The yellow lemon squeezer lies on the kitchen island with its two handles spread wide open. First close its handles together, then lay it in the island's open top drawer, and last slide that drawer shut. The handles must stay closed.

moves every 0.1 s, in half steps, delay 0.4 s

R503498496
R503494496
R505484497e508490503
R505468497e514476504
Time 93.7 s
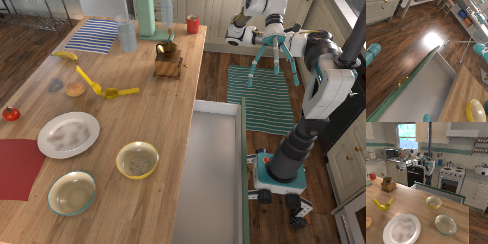C549 R586637417496556418403478490175t500404700i583548700m417548700e575659536

R507452497500500502500e517460505
R505440497e516452502
R503444496e516454502
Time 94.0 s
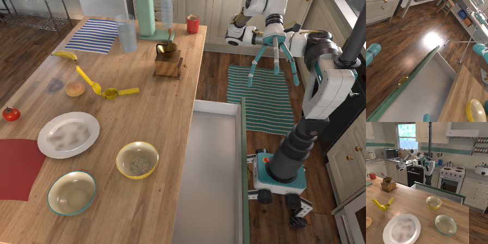C549 R587637417496556418403478490175t500404700i583548700m417548700e575659536

R500448498e516458502
R503454496e516462504
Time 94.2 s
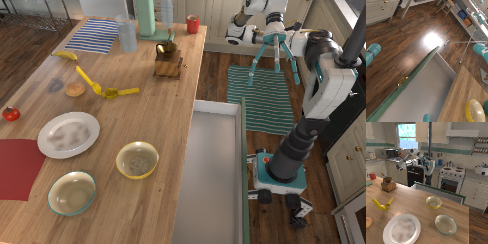C549 R587635417496556417403478490175t500404700i583548700m417548700e575657536

R502458498e516466504
R500458498e516466504
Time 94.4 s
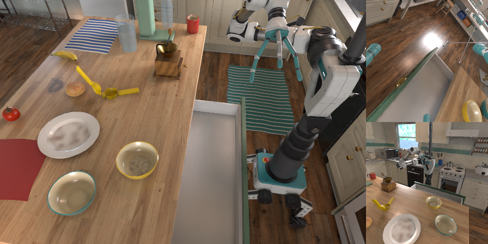C549 R587630417496556417403478490175t500404700i583548700m417548700e577652536

R500456498e516462504
R501454496e514460504
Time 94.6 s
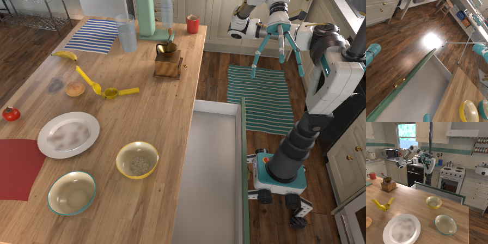C549 R587626417496556417403478490175t500404700i583548700m417548700e578648536

R503456496e514460502
R501454496e514462504
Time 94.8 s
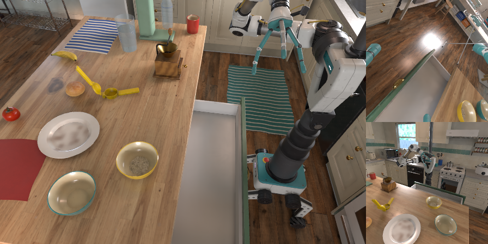C549 R587622417496556417403478490175t500404700i583548700m417548700e579645536

R500452498e514458504
R500452498e512458504
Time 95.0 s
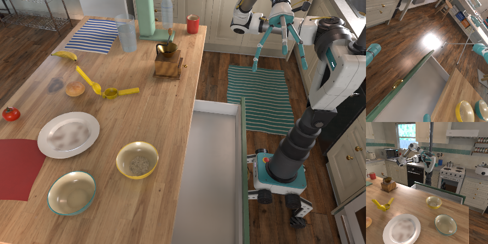C549 R587618417496556417403478490175t500404700i583548700m417548700e580641536

R500456498e510462503
R501460496e510466503
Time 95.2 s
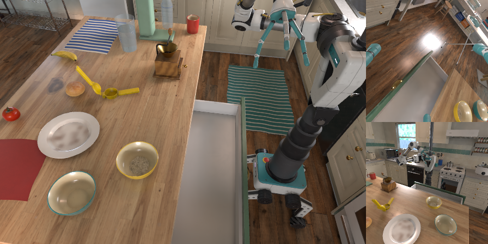C549 R587614417496556417403478490175t500404700i583548700m417548700e581638536

R501462496e511468506
R503468496e513472506
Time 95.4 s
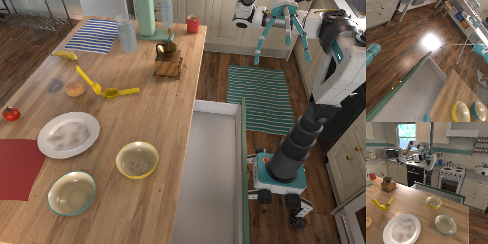C549 R587610417496556417403478490175t500404700i583548700m417548700e581634536

hold
R502492498500500498500
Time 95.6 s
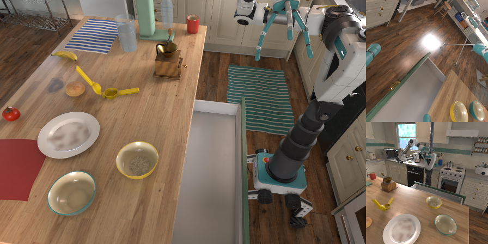C549 R587607417496556417403478490175t500404700i583548700m417548700e582630536

R500498498
hold
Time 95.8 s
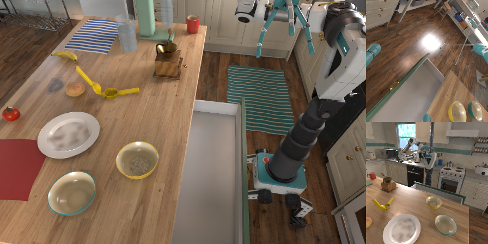C549 R586603417496556417403478490175t500404700i583548700m417548700e583627536

hold
hold
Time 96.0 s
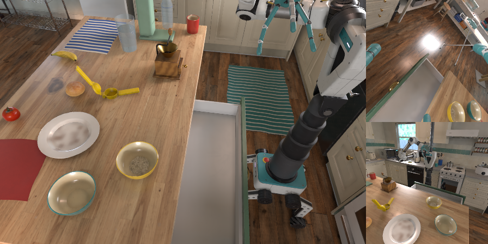C549 R587601417496556417403478490175t500404700i583548700m417548700e583625536

hold
B501500503
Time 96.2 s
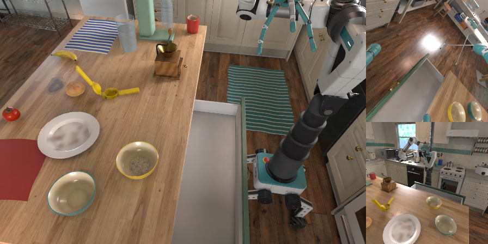C549 R587601417496556417403479490175t500404700i583548700m417548700e584625536

B506502512
B513504525
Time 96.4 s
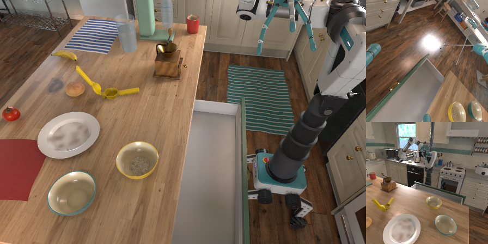C549 R586601417496556417403479490175t500404700i583548700m417548700e584625536

B520507539
R496500491 B526509552
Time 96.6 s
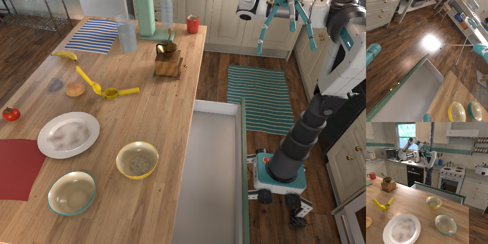C549 R586601417496556417403479490175t500404700i583548700m417548700e584625536

B531511561
B534513568
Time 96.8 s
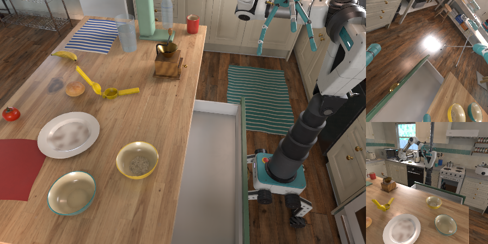C549 R586601415498556417403478488175t500404700i583548700m417548700e581625535

B535514572
B536513573
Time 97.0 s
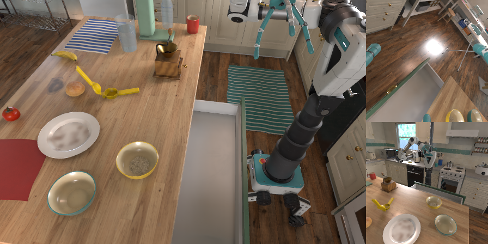C549 R582601409504556417404479481175t500404700i583548700m417548700e571625529

B535512571
B532512566
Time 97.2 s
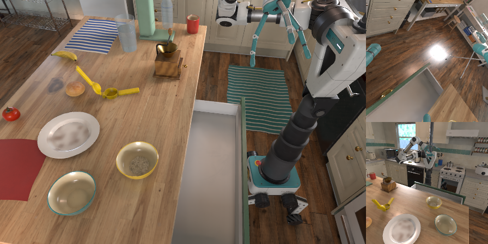C549 R578601400512556418406479472175t500404700i583548700m417548700e556625519

B528510558
B523508547
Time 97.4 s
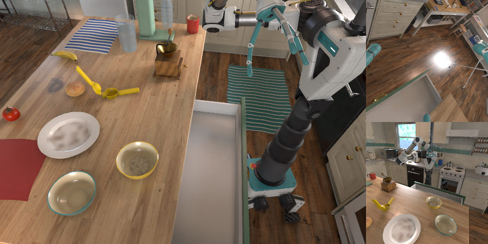C549 R574601388521556420410479462175t500404700i583548700m417548700e540624505

B517506535
B510503521
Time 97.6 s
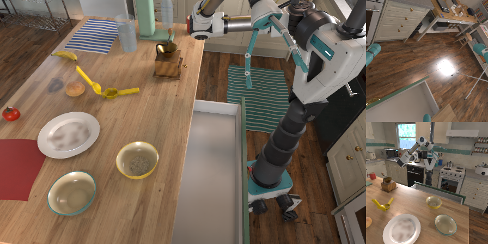C549 R572601378529556423415479452175t500404700i583548700m417548700e525624490

hold
hold
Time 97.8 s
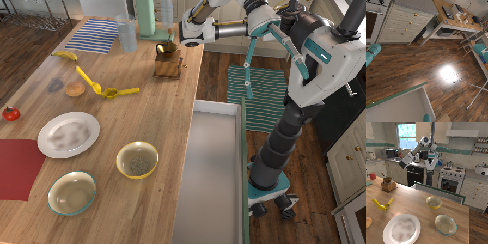C549 R572601369536556426419479445175t500404700i583548700m417548700e515624476

hold
hold
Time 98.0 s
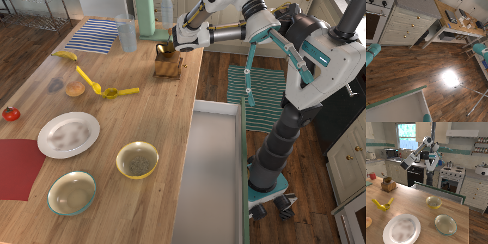C549 R572601364539556427422479441175t500404700i583548700m417548700e509625467

hold
hold
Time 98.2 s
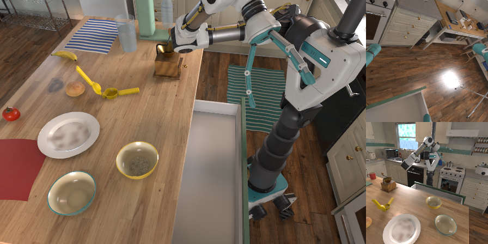C549 R572601364540556428422479441175t500404700i583548700m417548700e507625465

hold
hold
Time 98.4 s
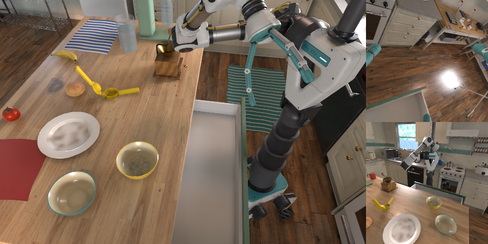C549 R572601365540556427422479441175t500404700i583548700m417548700e507625466

hold
hold
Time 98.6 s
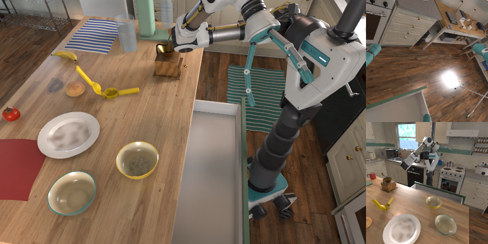C549 R572601364540556427422479441175t500404700i583548700m417548700e507625465

E488499
E462498
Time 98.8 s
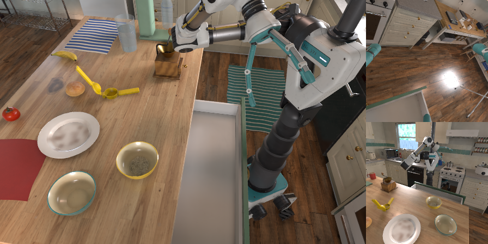C549 R572601364540556427422479441175t500404700i583548700m417548700e507625465

E428497
E398496
E382495
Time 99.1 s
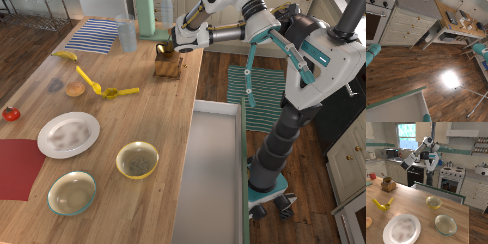C549 R572601364540556427422479441175t500404700i583548700m417548700e507625465

E384495
E405496
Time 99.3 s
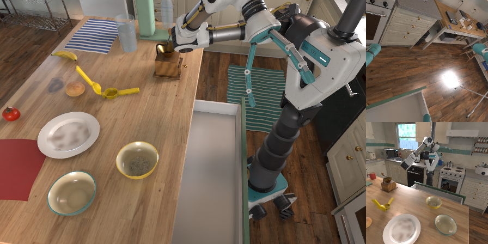C549 R572601364540556427422479441175t500404700i583548700m417548700e507625465

E439498
hold
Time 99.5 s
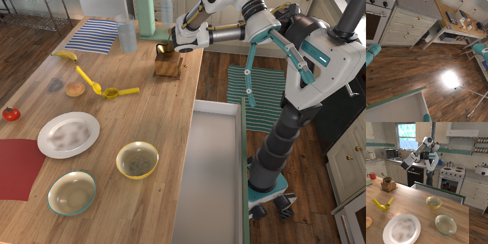C549 R572601364540556427422479441175t500404700i583548700m417548700e507625465

hold
hold
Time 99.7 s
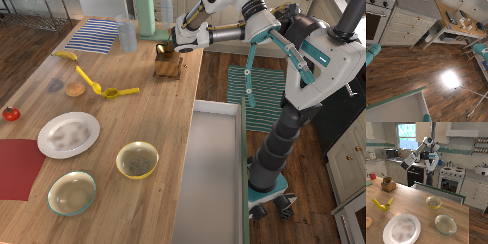C549 R572601364540556427422479441175t500404700i583548700m417548700e507625465

hold
hold
